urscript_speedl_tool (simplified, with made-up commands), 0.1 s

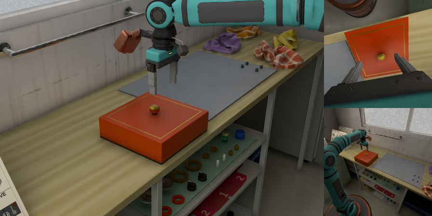R 7 521 1165, 0 100 0, -60 0 -80, 90. Base. Camera 1507, 0 46 89, 100 -1 0

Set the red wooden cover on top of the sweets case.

speedl(in_tool([0.114, -0.036, -0.069, 0.00, 0.00, 0.00]), a=5)
rq_move(46)
set_base([0.000, 0.000, 0.00])
